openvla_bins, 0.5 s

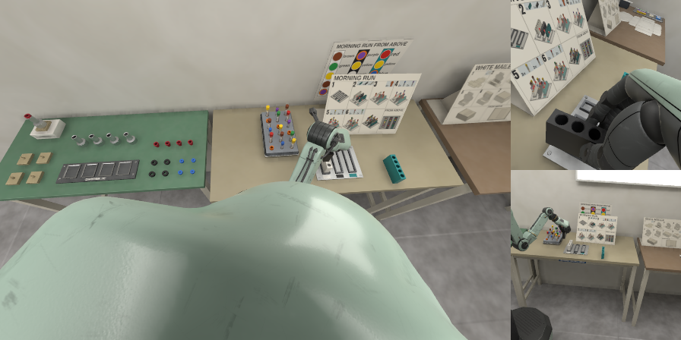R 301 -115 793, -7 11 99, 99 -13 8, 18, tips 20 36 148, 30 73 150, 8 73 150, -14 51 68. Base. Camera 853, 0 -43 -90

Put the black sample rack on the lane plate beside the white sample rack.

205 129 148 127 133 139 8 128 128 128 128 128 128 128 128 128 128 128 128 128 128 128
